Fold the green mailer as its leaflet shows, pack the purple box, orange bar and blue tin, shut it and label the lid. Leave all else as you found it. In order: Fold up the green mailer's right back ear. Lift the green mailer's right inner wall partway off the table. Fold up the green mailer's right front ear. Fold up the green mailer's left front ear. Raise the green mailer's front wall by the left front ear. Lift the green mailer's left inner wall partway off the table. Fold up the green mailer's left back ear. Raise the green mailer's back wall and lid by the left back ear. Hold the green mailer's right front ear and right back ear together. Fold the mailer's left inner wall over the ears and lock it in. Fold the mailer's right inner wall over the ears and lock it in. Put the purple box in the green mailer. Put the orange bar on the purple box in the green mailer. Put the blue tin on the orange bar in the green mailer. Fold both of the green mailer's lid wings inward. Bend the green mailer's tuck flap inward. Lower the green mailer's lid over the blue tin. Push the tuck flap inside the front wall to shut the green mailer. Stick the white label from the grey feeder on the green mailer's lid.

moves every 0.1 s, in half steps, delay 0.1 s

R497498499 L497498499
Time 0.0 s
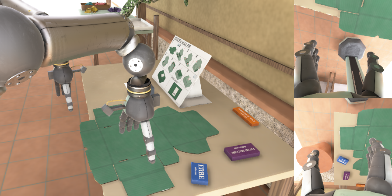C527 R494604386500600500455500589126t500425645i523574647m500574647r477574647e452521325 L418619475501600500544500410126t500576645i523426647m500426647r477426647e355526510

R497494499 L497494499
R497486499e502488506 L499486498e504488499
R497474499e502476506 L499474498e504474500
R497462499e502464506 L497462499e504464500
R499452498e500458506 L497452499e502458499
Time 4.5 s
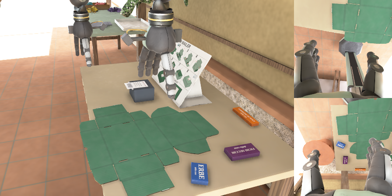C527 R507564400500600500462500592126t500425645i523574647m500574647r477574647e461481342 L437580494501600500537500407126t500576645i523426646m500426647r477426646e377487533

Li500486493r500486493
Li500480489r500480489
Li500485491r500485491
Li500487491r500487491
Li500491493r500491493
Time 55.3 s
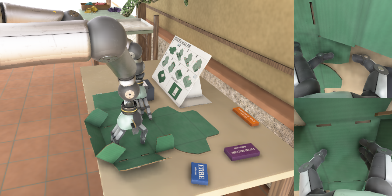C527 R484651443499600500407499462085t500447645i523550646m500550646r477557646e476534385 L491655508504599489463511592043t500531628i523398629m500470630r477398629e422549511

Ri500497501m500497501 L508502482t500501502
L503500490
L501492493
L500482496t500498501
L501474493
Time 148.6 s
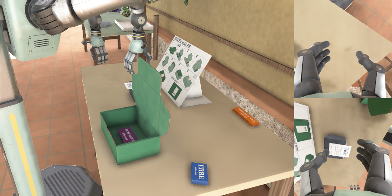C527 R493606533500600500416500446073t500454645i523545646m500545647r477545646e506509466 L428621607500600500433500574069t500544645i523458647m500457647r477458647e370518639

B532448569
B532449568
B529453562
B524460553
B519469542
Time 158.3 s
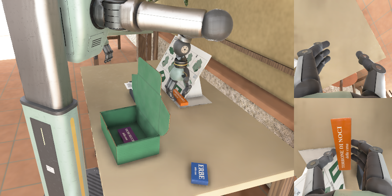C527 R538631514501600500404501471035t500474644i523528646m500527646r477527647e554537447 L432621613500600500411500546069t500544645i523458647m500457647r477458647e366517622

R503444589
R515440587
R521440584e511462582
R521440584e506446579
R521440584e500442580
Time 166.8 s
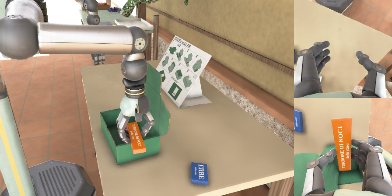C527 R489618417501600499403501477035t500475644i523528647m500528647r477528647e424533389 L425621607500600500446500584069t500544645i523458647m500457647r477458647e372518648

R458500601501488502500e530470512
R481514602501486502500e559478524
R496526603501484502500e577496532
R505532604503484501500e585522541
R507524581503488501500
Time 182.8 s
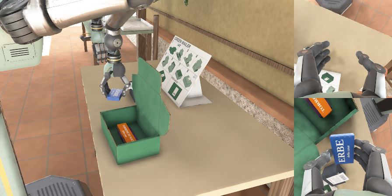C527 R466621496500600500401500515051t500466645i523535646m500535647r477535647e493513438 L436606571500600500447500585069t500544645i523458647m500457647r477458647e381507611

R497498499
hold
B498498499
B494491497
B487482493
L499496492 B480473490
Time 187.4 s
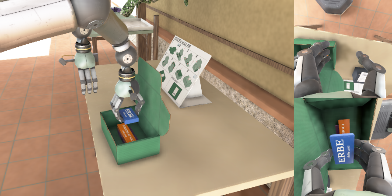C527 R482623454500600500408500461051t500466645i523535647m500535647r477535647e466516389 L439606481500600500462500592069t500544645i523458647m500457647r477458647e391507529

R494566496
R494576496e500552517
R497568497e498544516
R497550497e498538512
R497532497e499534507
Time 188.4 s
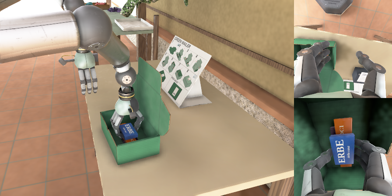C527 R481642454500600500408500462052t500466645i523535647m500535647r477535647e466529393 L439606481500600500462500592069t500544645i523458647m500457647r477458647e391508529

Rt500499500i500501500m500501500r500501500
Rt500499500i500501500m500501500r500501500
Rt500497500i500503500m500503500r500503500
Rt500491500i500507500m500506500r500507500
Rt500490500i500507500m500507500r500508500
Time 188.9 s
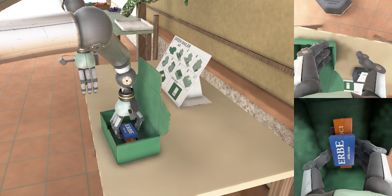C527 R481643454500600500408500462056t500463645i523538647m500538647r477538647e466530393 L439606481500600500462500592069t500544645i523458647m500457647r477458647e391507529

Rt500493500r500505500
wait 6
R499498496
hold
hold
hold
R499476498 L525488507499524496500t500496500i500503500m500504500r500503500
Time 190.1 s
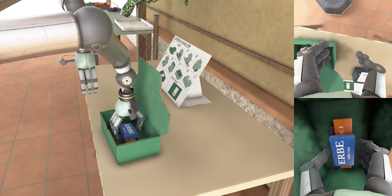C527 R481643454500600500408500462070t500456645i523543647m500543647r477543647e466529392 L439606481500600500462500592069t500544645i523458647m500457647r477458647e391507529

R499450498 L552476518500550494500t500493500i500507500m500507500r500507500
R499424498 L565472522500560494500t500489500i500510500m500510500r500510500
R499408492t500502500i500498500m500498500r500498500 L564472520499560492500t500488500i500511500m500511500r500511500
R501404480501500502500t500506500i500495500m500495500r500495500 L562472521499558492500t500489500i500511500m500511500r500511500e509482486
R501404465503502503500t500509500i500492500m500491500r500491500 L563472522499560492500t500492499i500504499m500504499r500505499e513478480
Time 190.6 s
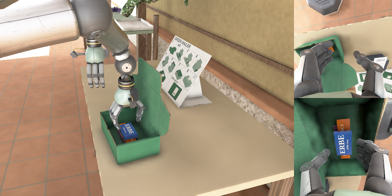C527 R481628454500600500408500461070t500456645i523543647m500543647r477543647e467520389 L452601486504600498501502600052t500536645i523466647m500466647r477466647e393505528

R503414447506502504500t500511500i500489500m500489500r500489500 L563472522499560492500t500499500i500501500m500501500
R505420436507500506500t500512500i500488500m500488500r500489500 L562472521497560493500t500498500i500502500m500502500r500502500
R506424433507500506500t500501500i500499500m500499500r500499500 L562474521496558495500t500494499i500504500m500503500r500504500
R508424434506500504500t500505499i500498499m500498499r500497499 L563474522496558495500t500484495i500509498m500508498r500509498
R517426435507500506500t500502500i500497500m500498500r500497500e494458425 L563474522495560493500t500499500i500501500m500502500r500501500
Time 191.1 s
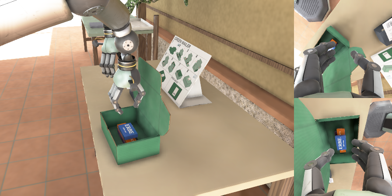C527 R483605440497600506407500462045t500467645i523531647m500531647r477531647e470505368 L470594492507599492554503584038t500529645i523473647m500472646r477473647e397501522

R530428441507500506500t500504500i500495500m500495500r500495500e490464433 L563472522495560493500
R554438451507500506500t500504500i500495500r500495500 L563472524494560496500e552508447
R574456464504500505500t500501500i500499500m500499500r500499500 L558476522494556496500e557518443
R592474483503500503500t500505500i500498500m500498500r500498500 L537486513497536497500t500502501e539516458
R595490496503500503500t500501500
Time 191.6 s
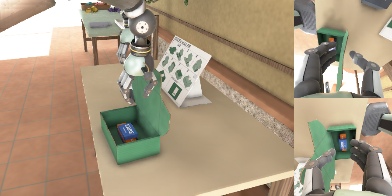C527 R495587426493599512408498462039t500471644i523527647m500528646r477527647e468497352 L487587498504598483590504542034t500527644i523474647m500475646r477475646e408501509

R596494503503500501500t500502500i500498500
R588494504504500500500t500500501i500499500
R553496503
R515498500
hold
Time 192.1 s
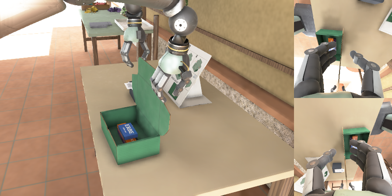C527 R518586426490598515408496462036t500472645i523526647m500526646r477526647e469500364 L489587499503598483592504538035t500528645i523474647m500475646r477474646e410501508

hold
hold
hold
R496500501 L496500501
R496502501
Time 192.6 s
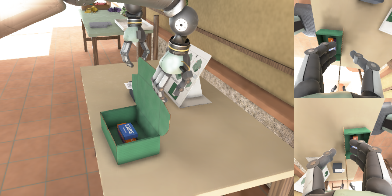C527 R518586426490598515408497462036t500473645i523526647m500526646r477526647e469500364 L489587499503598483592503538035t500528645i523474647m500475646r477474646e410501508

hold
L495498498
hold
hold
R492522497 L492522497499502498500
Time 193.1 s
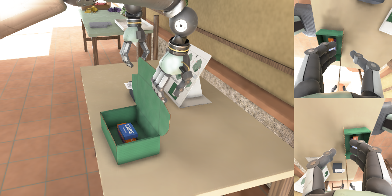C527 R518587427490598515408497462036t500473645i523526647m500526646r477526647e469501364 L488587499503598483592503538035t500528645i523474647m500475646r477474646e409501508

R490546496499498498500t500503499i500498500m500499500r500498500 L488546496501504497500t500498500i500502500m500501500r500501500
R490554497t500506499i500495500m500496500r500495500 L488554496t500495500i500505500m500504500r500505500
R491548499t500506500i500495500 L490548497500502500500t500495500
R492544497502500499500t500505500i500495500m500496500r500495500 L492544497t500495500i500505500m500504500r500505500
R494538496t500505500i500495500m500496500r500495500 L495536498t500495500i500505500m500504500r500505500
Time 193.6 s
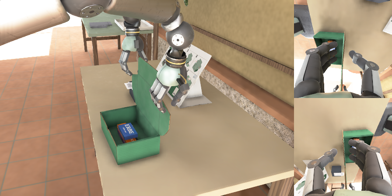C527 R516597426491599515408497461029t500477645i523522647m500524646r477522647e471506362 L487597498504598483593503536029t500525645i523478647m500477646r477478646e409506512

R497532497t500505500i500495500m500496500r500495500 L495534498t500495500i500505500m500504500r500505500
R496532500t500505500i500495500m500496500r500495500 L496532500t500495500i500505500m500504500r500505500
R497518499t500505500i500495500m500496500r500495500 L497518499t500495500i500505500m500504500r500505500
Rt500505500i500495500m500496500r500495500 Lt500495500i500505500m500504500r500505500
R497498499t500505500i500495500m500496500r500495500 L497498499t500495500i500505500m500504500r500505500
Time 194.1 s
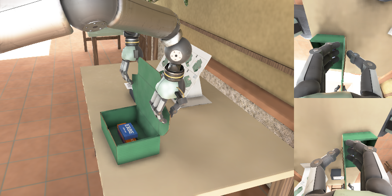C527 R516606426491598515408498461016t500484645i523515647m500518646r477515647e473511361 L486607498504598483593503536016t500517645i523485647m500483646r477485647e410511513

Rt500505500i500495500m500496500r500495500 Lt500495500i500505500m500504500r500505500
Rt500505500i500495500m500496500r500495500 Lt500495500i500505500m500504500r500505500
R496498500500502500500t500505500i500495500m500496500r500495500 L497498499500498500500t500495500i500505500m500504500r500505500
R488498496500522500500t500505500i500494500m500496500r500495500 L490498496500478500500t500495500i500505500m500504500r500505500
R481498495499542498500t500501500m500496500r500499500 L481498490502458499500t500500499i500505500m500504500r500504500
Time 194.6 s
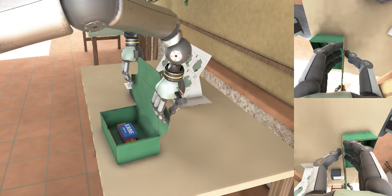C527 R516606426492598516407498464004t500490645i523508647m500512646r477509647e473511359 L486606498504598483592503538005t500511645i523492647m500489646r477492647e409511515

R474498495499552498500i500499499m500495500r500500499e504506473 L477498485502448499500t500501500i500501500m500504501r500501500
R473500496498554501500t500500499m500495500e503506480 L479498485500446500500m500505500
R477500501500554500500m500495500 L483498483501448502500t500497499i500501499m500500499r500502499
R477500503500554500500t500508497i500497499m500499499r500494498 L484498483501446502500t500487494i500507497m500504497r500508496
R476498505500554500500t500519492i500491497m500495497r500489496 L486498480502446499500t500477489i500511495m500507496r500514494e496506506
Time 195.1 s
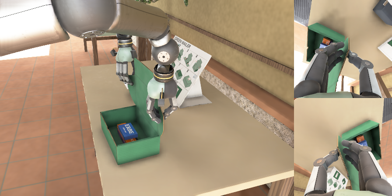C527 R510606425501599517401499512001t500487646i523506646m500506647r477512647e474513351 L481606495511599488564502577003t500514646i523495647m500494646r477491648e403514522

R475498508498554501500t500528485i500487494m500491494r500484493 L487498477502446499500t500471484i500513494m500511495r500517492e502502499
R476498510498554501500t500527484i500488495m500489494r500484493 L490496476500446500500t500474485
R477498511499552498500m500488494 L493496477500446500500t500475486i500511495
R477498513499554498500t500525485i500489495 L495498476501446502500
R478498515500554500500 L496498474501446502500
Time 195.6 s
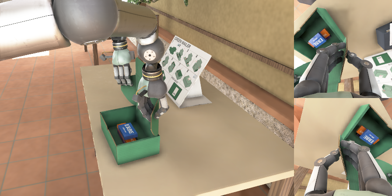C527 R506606427508599514416499554000t500491645i523502645m500506645r477509647e474514351 L479606491515599495523501597000t500511645i523499645m500496645r477493647e403514523

R481496518500554500500i500488494e500502532 L499496475502446499500
R482496520499552498500e498496538 L500496474502448499500
R485496521499552498500e495490543 L503496475500448500500e527488465
R485498523500552500500e493488546 L506498476500448500500e529480460
R489496522500550500500e490482549 L508496477502450499500i500513494r500512495e531480458
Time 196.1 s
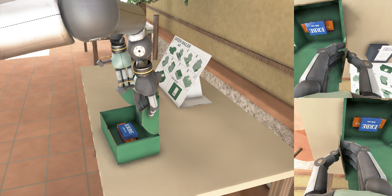C527 R502606431514599507457500590000t500490645i523502645m500505645r477508646e473513360 L479606485514599505468500595000t500511645i523498646m500496645r477495646e409513516

R492496518499542498500t500520489i500490495m500492496r500491496e490486545 L507498480503458501500t500481490i500510495m500507497r500509496e528486461
R496496506499512498500t500507497i500496499m500497499r500497499e495490519 L501496491500488500500t500493497i500504498m500502499r500503499
R498496494500480500500t500499500i500501500m500501500r500501500 L494498502500518500500t500501500i500500499m500499500r500499500
R500496489500464500500 L493498509499534498500i500499500
R503496486502462499500m500501500r500502500 L494498511499538498500m500499500r500499500
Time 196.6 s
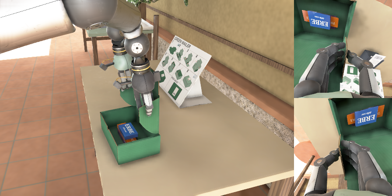C527 R501606433515599504468501595001t500488646i523504646m500506646r477508646e472510362 L480606483514599507456500590001t500514646i523497646m500495645r477494647e409511514

R506498487503464501500t500501499i500501500m500502500 L492496512498538501500t500500499i500499500m500498500r500498500
R506498487501464502500t500499499i500503500m500504500r500504500 L494498513498536501500t500502499i500497500m500497500r500497500
R506498487500464500500t500495499i500509500m500507500r500507500 L497498514500536500500t500506499i500491500m500492501r500491500
R507498486500464500500t500490499i500513501m500511501r500510500 L497498514499536498500t500510499i500486501m500488501r500489500
R507498486500462500500t500486498i500515501m500513501r500511500 L496498512499536498500t500513499i500484501m500486501r500487500
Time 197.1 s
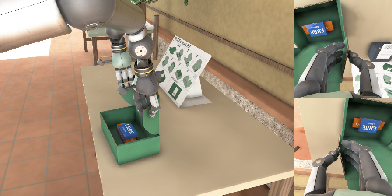C527 R503606430512599510438500578009t500484645i523509646m500511645r477514646e473509355 L479606487515599501490500599010t500518645i523492646m500490645r477489646e405510518

R508498488500464500500t500484498i500515501m500513501r500512500 L497498514500534500500t500516499i500485501m500486501r500487500e493494505
R508498488503464501500t500491499r500507500 L497498514500534500500t500509500r500491500e494492502
R511496489503466501500t500497501r500504500 L499496513498534501500t500502500i500494500e496496501
R510480492500470500500t500501501 L501486513500532500500t500497500e496492500
R508458493500474500500t500502501 L503470512499530498500
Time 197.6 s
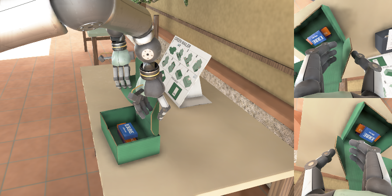C527 R505606427507599514417498556037t500470644i523525647m500525647r477525646e472509352 L479606490515599496520501598038t500531644i523475647m500475646r477475647e403509520

R505428496500482500500e486460501 L499440507500520500500
R504408499500488500500e481450506 L500414504500512500500t500501500i500497500m500496500r500497500
R507420497497478497500 L499420507502518499500t500505500i500493500m500493500r500493500
R514448497491462495500 L498446516507532501500t500509500i500490500m500490500r500490500
R521468498490450496500 L499472520510544503500
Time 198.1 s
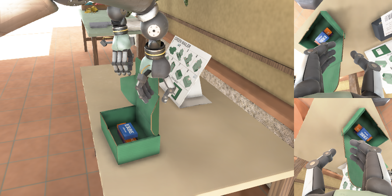C527 R508587426505599514406501533036t500472645i523526647m500526647r477526646e467496353 L479589493514599493543500590043t500531644i523470647m500470646r477470647e399498518

R525478497489444494500 L500490522512552502500
R524480495488444492500e493492537 L498498522513556501500
R520478496488442492500e494494539 L494498522513558501500e509496490
R519480494489440494500e490492540 L494498522513558499500e509502494
R519482494489446494500e495498536 L494500524512556502500e508510499
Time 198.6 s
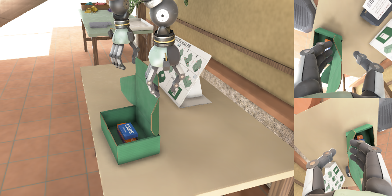C527 R514581425506600507401507486036t500472645i523526647m500526647r477526646e465493360 L479587499510599498578493562055t500537644i523464647m500464646r477464647e400495515

R512488497491466495500e501506523 L496498523513556501500e509506494
L497498520512554502500
L497498510507534501500
L496498501
hold
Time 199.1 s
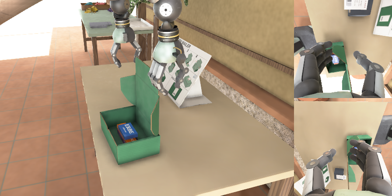C527 R517579425508600503408508461036t500472645i523526647m500526647r477526646e465492364 L479587504509600503598490519055t500537644i523464647m500464646r477464647e400494515

L497498499
hold
hold
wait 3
R476502527503498497500
R459506553503498492500t500502500i500498500m500498500r500499500 L499498498
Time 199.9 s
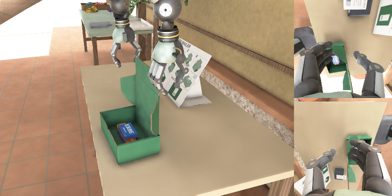C527 R517579425508600503408509461036t500472645i523526647m500526647r477526646e465492364 L479587504509599504598490519055t500537644i523464647m500464646r477464647e400494515

R457504560503498492500t500505500i500494500m500495500r500495500
R464502555
R471500550t500505500i500494500m500495500r500495500
R475498546t500505500i500494500m500495500r500495500 L497498499
R475498546t500505500i500494500m500495500r500495500
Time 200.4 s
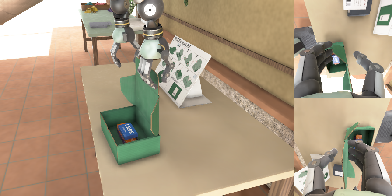C527 R508580440512599505409513460027t500477645i523520647m500521647r477521646e464493371 L479587504509599504598490519055t500537644i523464647m500464646r477464647e401494514

R475498546t500505500i500494500m500495500r500495500
R477498544t500505500i500494500m500495500r500495500
R478498543t500505500i500494500m500495500r500495500
R486498525t500505500i500494500m500495500r500495500
R494498507t500505500i500494500m500495500r500495500
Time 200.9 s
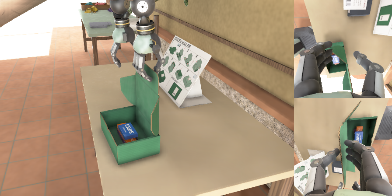C527 R502580453512599505409513460011t500484645i523511647m500513647r477514647e460494383 L479587504509599504598490519055t500537644i523464647m500464646r477464647e400494515

Rt500505500i500494500m500495500r500495500
Rt500505500m500495500r500495500
Rt500502500i500498499m500495500r500495500
R497500497500500496500i500497499m500499500r500499500
R491502493507500484500t500512494i500491496m500495497r500495497
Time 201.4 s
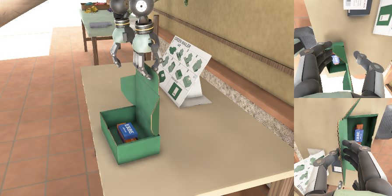C527 R502580454512599505409513460001t500488645i523507647m500507647r477507647e460494383 L479587504509599504598490519055t500537644i523464647m500464646r477464647e400494515

R483502490513500473500t500523487i500486493m500490494r500490494e509484451
R480504487515500468500t500529482i500482491m500486493r500486493
R478504487515500468500r500488494
R478506487515500468500
R476510488513498469500
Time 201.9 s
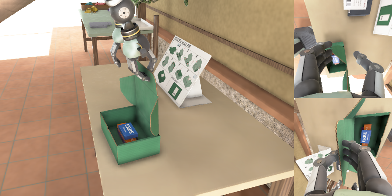C527 R498581452537591516416541463000t500490644i523505647m500505645r477505645e462490370 L479586504510599504598490519055t500537644i523464647m500464646r477464647e400495514

R468520485512498476500
R463532482508500482500
R465544484506500487500
R473556487503498492500t500522488i500488495m500491496r500492497
R486546491499498498500t500507497i500496499m500497499r500497499
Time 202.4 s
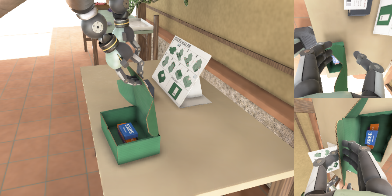C527 R489585448555580524426560468000t500491643i523505646m500505645r477505645e463491369 L478586504510599504598490519055t500537644i523464647m500464646r477464647e401495514

R493526494t500498501i500500499m500500499r500499499
R491514493i500500499m500499499r500499499
R488514492t500497502m500499499r500499499e501502508
R488518492t500497501i500500499m500499499r500500499
R491520493t500495501i500502499m500502499r500502499
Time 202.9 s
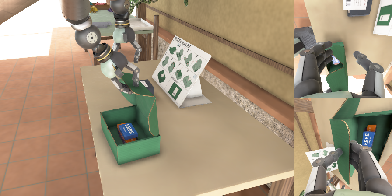C527 R487590447555580525427560468001t500489644i523507647m500508646r477508646e463491371 L479587504509599504598490519055t500537644i523464647m500464646r477464647e401494514

R493524494t500491501i500508499m500508499r500507499
R496524495t500487501i500515499m500514500r500513500
R496524495t500483501i500515500m500515501r500515501
R493526494t500481500i500514501m500513501r500514501
R493528494t500480500i500512501m500512501r500512501
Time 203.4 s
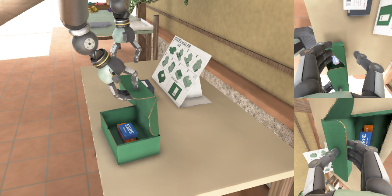C527 R485595446555580525427560468030t500473645i523521646m500521646r477521646e464494372 L479587504509599504598490519055t500537644i523464647m500464646r477464647e401495514

R494530496t500480498i500511500m500511500r500511500
R497532497t500483498i500510500m500510500r500510500
R499534496m500507500
R504532499t500495500
R504532499498500501500t500501501 L499500498499504498500
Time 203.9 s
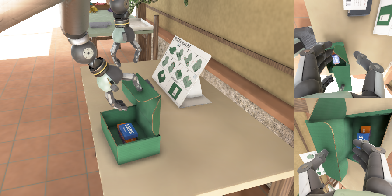C527 R484603446555580525427560468070t500448643i523535646m500535647r477535646e466499375 L479587504509599504598490519055t500537644i523464647m500464646r477464647e401494514

R504528500t500505501 L500508500499516496500e499518513
R502518499t500509502 L499518503497528497500e496528521
R488484492t500513502e494484496 L500524504494534496500
R478446483t500514502e486458482 L500524506494536496500
R494418474t500513501e486446454 L498520505496536495500e497526519
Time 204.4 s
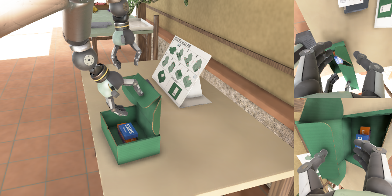C527 R483605445555579525427561468068t500450644i523536646m500536647r477536646e465500376 L479590505512599499599488501055t500537644i523464647m500464646r477464647e399498519

R517412461497500503500t500511500e488450427 L499520503496536495500e497532520
R530436445490490508500t500507500e499468406 L501522502496536495500
R534470428482480514500t500501500e506490396 L503520503496534495500
R535488421479476517500e505502403 L502512499497520497500
R535488421479476517500e499504412
